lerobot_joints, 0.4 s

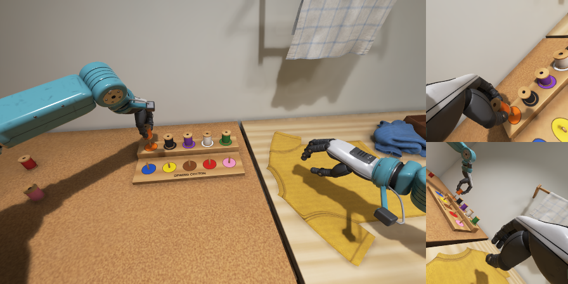R joints 107 82 -115 121 -20 -7 102, 545 -260 897, 49 33 -81, 67 46 59, 24, tips 15 27 124, 21 66 125, 4 66 125. L joints 98 38 -80 85 57 -71 51, 676 208 907, 1 -1 -100, -100 -2 -1, 22, tips 15 -28 124, 21 -65 125, 4 -66 125. Torso joints 197. Base. Head 0 40. Camera 201 0 1259, 76 0 -64, 0 -100 0
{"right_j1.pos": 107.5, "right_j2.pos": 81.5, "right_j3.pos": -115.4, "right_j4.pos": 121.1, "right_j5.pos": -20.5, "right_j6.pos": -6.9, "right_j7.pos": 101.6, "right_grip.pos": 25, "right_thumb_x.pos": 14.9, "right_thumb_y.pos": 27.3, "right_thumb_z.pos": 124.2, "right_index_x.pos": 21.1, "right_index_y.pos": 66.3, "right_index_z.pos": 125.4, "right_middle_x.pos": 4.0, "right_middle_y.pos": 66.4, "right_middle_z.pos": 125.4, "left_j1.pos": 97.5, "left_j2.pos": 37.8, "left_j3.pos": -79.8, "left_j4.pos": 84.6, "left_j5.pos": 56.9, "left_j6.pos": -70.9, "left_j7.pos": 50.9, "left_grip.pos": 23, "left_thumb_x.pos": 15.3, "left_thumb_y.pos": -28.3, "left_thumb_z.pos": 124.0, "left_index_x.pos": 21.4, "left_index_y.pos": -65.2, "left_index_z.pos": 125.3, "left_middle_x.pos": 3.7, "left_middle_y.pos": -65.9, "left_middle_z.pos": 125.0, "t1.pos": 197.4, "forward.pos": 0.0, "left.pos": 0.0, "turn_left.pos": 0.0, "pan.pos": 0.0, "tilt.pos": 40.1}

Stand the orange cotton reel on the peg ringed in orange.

{"right_j1.pos": 107.4, "right_j2.pos": 81.5, "right_j3.pos": -115.4, "right_j4.pos": 121.1, "right_j5.pos": -20.5, "right_j6.pos": -6.9, "right_j7.pos": 101.6, "right_grip.pos": 25, "right_thumb_x.pos": 14.7, "right_thumb_y.pos": 26.6, "right_thumb_z.pos": 124.4, "right_index_x.pos": 20.9, "right_index_y.pos": 66.7, "right_index_z.pos": 125.0, "right_middle_x.pos": 4.0, "right_middle_y.pos": 66.3, "right_middle_z.pos": 125.4, "left_j1.pos": 96.6, "left_j2.pos": 37.7, "left_j3.pos": -79.9, "left_j4.pos": 84.7, "left_j5.pos": 56.1, "left_j6.pos": -70.3, "left_j7.pos": 51.4, "left_grip.pos": 8, "left_thumb_x.pos": 16.3, "left_thumb_y.pos": -39.9, "left_thumb_z.pos": 120.9, "left_index_x.pos": 20.9, "left_index_y.pos": -57.6, "left_index_z.pos": 123.3, "left_middle_x.pos": 4.1, "left_middle_y.pos": -61.5, "left_middle_z.pos": 123.3, "t1.pos": 197.4, "forward.pos": -0.1, "left.pos": 0.0, "turn_left.pos": 0.0, "pan.pos": 0.0, "tilt.pos": 40.1}
